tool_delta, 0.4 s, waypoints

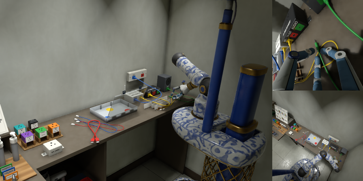R 344 737 1818, -70 67 25, 63 74 -22, 19, tips 0 -17 146, 15 9 146, -15 9 146. Base. Camera 1556, 2 36 93, 100 -5 0

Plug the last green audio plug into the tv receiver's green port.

R500504503500500500496t500504500i497499500m503499500 B500500500
